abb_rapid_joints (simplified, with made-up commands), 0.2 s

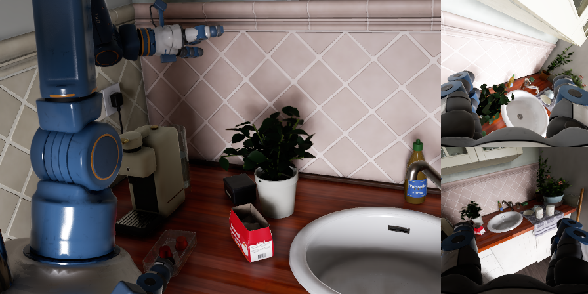R joints 22 21 1 134 80 69 -55, 398 -92 385, 34 94 -7, 90 -35 -25, 115, tips 0 -72 116, 15 70 117, -15 70 117. L joints 92 -16 -23 135 105 73 -27, 60 596 505, 67 73 -10, 71 -60 38, 113, tips 0 69 116, 15 -67 118, -15 -67 118. Torso joints 341. Camera 625 -461 740, -42 82 -38, 90 43 -8
T_ROB_R: MoveAbsJ [22.0,20.5,0.7,134.1,80.1,69.1,-55.4], v10, fine, tool0;
T_ROB_R: g_MoveTo 114.6;
T_ROB_R: Set_thumb [0.0,-71.6,115.8];
T_ROB_R: Set_index [15.3,70.4,117.4];
T_ROB_R: Set_middle [-15.3,70.4,117.4];
T_ROB_L: MoveAbsJ [91.9,-15.6,-23.4,135.1,104.8,72.8,-27.4], v10, fine, tool0;
T_ROB_L: g_MoveTo 112.7;
T_ROB_L: Set_thumb [0.0,68.6,116.3];
T_ROB_L: Set_index [15.2,-66.7,117.7];
T_ROB_L: Set_middle [-15.2,-66.7,117.8];
Set_torso [340.9];

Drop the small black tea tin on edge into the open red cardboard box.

T_ROB_L: MoveAbsJ [92.7,-12.8,-24.0,129.0,98.8,70.1,-24.5], v150, fine, tool0;
T_ROB_L: g_MoveTo 108.8;
T_ROB_L: Set_thumb [0.0,66.6,117.3];
T_ROB_L: Set_index [15.2,-65.7,118.7];
T_ROB_L: Set_middle [-15.2,-65.7,118.7];
